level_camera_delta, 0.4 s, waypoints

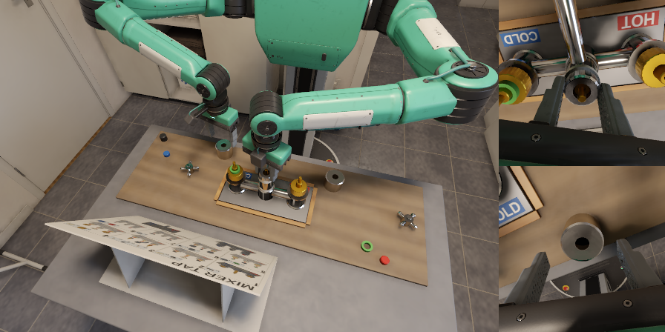R -113 642 589, 0 100 -1, -85 0 53, 75. L 18 603 425, 0 100 0, 81 0 -59, 37. Base. Camera 730, -4 80 59, 100 4 0

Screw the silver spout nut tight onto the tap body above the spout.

R500500500500499501500 L500500501500551500463 B500500500
